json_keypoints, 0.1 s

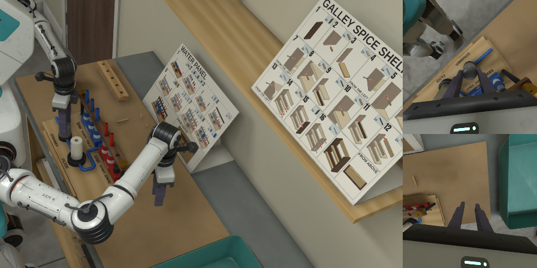R 456 -366 204, 0 -1 -100, -28 -96 0, 32. L 337 122 92, 0 0 -100, 54 84 0, 43. Base. Camera -77 -1211 1452, 44 57 -69, 87 -48 15
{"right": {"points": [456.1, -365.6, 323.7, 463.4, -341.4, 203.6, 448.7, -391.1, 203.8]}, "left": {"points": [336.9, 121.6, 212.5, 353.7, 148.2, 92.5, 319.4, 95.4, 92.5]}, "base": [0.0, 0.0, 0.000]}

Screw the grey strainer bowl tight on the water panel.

{"right": {"points": [455.8, -365.5, 324.0, 463.1, -341.3, 203.8, 448.4, -390.9, 204.1]}, "left": {"points": [336.8, 122.5, 213.5, 356.9, 153.7, 93.5, 316.1, 91.9, 93.5]}, "base": [-0.1, 0.0, 0.000]}
